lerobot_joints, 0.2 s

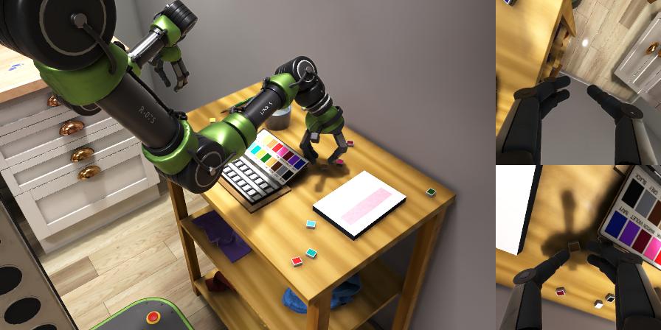R joints -14 20 78 -38 -84 -110, 618 -158 37, 0 0 -100, -55 84 0, 25, tips 0 -22 145, 12 21 147, -12 21 147. L joints 12 12 95 -42 -108 -95, 501 381 67, 0 0 -100, -35 94 1, 25, tips 0 22 145, 12 -20 146, -12 -20 146. Torso joints 697. Base. Camera -32 -770 771, 43 63 -65, 79 -61 -6
{"right_j1.pos": -13.8, "right_j2.pos": 20.5, "right_j3.pos": 77.6, "right_j4.pos": -37.6, "right_j5.pos": -83.7, "right_j6.pos": -110.1, "right_grip.pos": 20, "right_thumb_x.pos": 0.0, "right_thumb_y.pos": -21.7, "right_thumb_z.pos": 145.3, "right_index_x.pos": 11.5, "right_index_y.pos": 20.6, "right_index_z.pos": 146.8, "right_middle_x.pos": -11.5, "right_middle_y.pos": 20.6, "right_middle_z.pos": 146.9, "left_j1.pos": 11.7, "left_j2.pos": 11.9, "left_j3.pos": 94.7, "left_j4.pos": -42.2, "left_j5.pos": -108.0, "left_j6.pos": -94.5, "left_grip.pos": 20, "left_thumb_x.pos": 0.0, "left_thumb_y.pos": 21.7, "left_thumb_z.pos": 145.4, "left_index_x.pos": 11.5, "left_index_y.pos": -20.0, "left_index_z.pos": 146.3, "left_middle_x.pos": -11.5, "left_middle_y.pos": -20.0, "left_middle_z.pos": 146.3, "t1.pos": 696.7, "forward.pos": 0.0, "left.pos": 0.0, "turn_left.pos": 0.0}

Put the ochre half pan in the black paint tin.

{"right_j1.pos": -13.4, "right_j2.pos": 20.9, "right_j3.pos": 76.7, "right_j4.pos": -37.7, "right_j5.pos": -83.4, "right_j6.pos": -109.7, "right_grip.pos": 20, "right_thumb_x.pos": 0.0, "right_thumb_y.pos": -22.0, "right_thumb_z.pos": 145.4, "right_index_x.pos": 11.5, "right_index_y.pos": 20.4, "right_index_z.pos": 146.1, "right_middle_x.pos": -11.5, "right_middle_y.pos": 20.4, "right_middle_z.pos": 146.1, "left_j1.pos": 11.7, "left_j2.pos": 11.9, "left_j3.pos": 94.6, "left_j4.pos": -42.2, "left_j5.pos": -108.0, "left_j6.pos": -94.5, "left_grip.pos": 20, "left_thumb_x.pos": 0.0, "left_thumb_y.pos": 21.8, "left_thumb_z.pos": 145.0, "left_index_x.pos": 11.5, "left_index_y.pos": -20.1, "left_index_z.pos": 146.4, "left_middle_x.pos": -11.5, "left_middle_y.pos": -20.1, "left_middle_z.pos": 146.4, "t1.pos": 696.7, "forward.pos": 0.1, "left.pos": -0.1, "turn_left.pos": 0.0}
